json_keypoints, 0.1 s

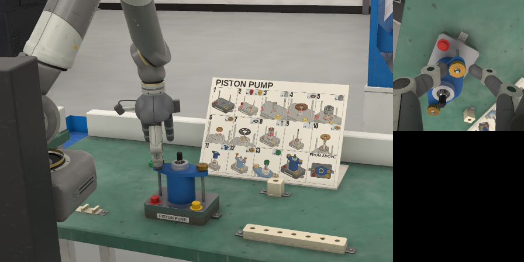R 451 -136 149, 0 -1 -100, 96 27 0, 35, tips 0 -31 176, 30 125 157, 0 28 178, -30 124 157. Base. Camera -1073 -658 745, 92 25 -31, 25 -97 -4
{"arm": {"points": [450.6, -135.8, 269.3, 424.4, -143.9, 149.3, 477.7, -129.0, 149.4], "thumb": [0.0, -30.7, 175.8], "index": [30.3, 124.8, 156.9], "middle": [0.0, 27.9, 177.7], "ring": [-30.3, 124.1, 157.4]}, "base": [0.0, 0.0, 0.000]}

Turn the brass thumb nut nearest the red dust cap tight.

{"arm": {"points": [450.5, -135.8, 269.4, 428.7, -142.8, 149.4, 473.2, -130.3, 149.5], "thumb": [0.0, -25.7, 175.8], "index": [30.3, 124.0, 157.1], "middle": [0.0, 23.9, 177.7], "ring": [-30.3, 124.4, 157.1]}}
